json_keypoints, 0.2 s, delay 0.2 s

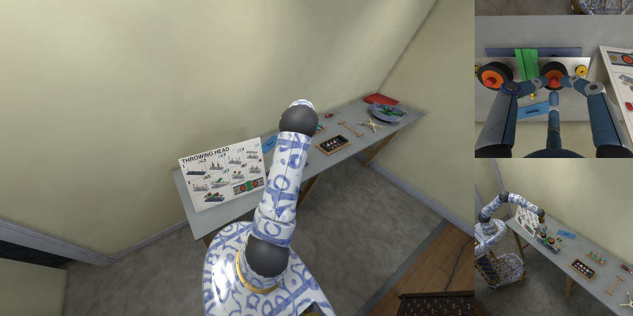R 410 -416 155, 1 0 -100, 50 86 1, 23, tips 0 -20 146, 17 10 146, -17 10 147. Base. Camera 10 113 803, 59 -32 -74, -48 -88 0
{"arm": {"points": [409.2, -416.2, 275.2, 399.0, -434.5, 155.0, 420.8, -397.0, 155.3], "thumb": [0.0, -20.0, 146.4], "index": [16.8, 10.0, 146.4], "middle": [-16.8, 9.8, 146.7]}, "base": [0.0, 0.0, 0.000]}

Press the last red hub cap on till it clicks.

{"arm": {"points": [409.1, -416.4, 267.6, 398.5, -435.5, 147.4, 421.2, -396.5, 147.7], "thumb": [0.0, -20.3, 146.4], "index": [17.2, 10.4, 146.3], "middle": [-18.0, 10.3, 146.8]}, "base": [0.0, -0.1, 0.000]}
